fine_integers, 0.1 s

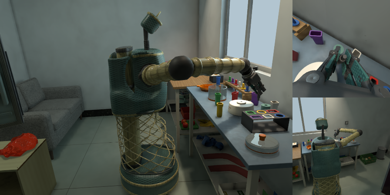R 774 -352 156, 62 22 -76, 34 -94 0, 16. Base. Camera 168 -1614 547, -9 95 -31, 100 7 -6
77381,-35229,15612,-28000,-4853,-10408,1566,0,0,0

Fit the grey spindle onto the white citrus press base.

72556,-37486,16361,-27219,-6514,-9996,0,6,0,-1
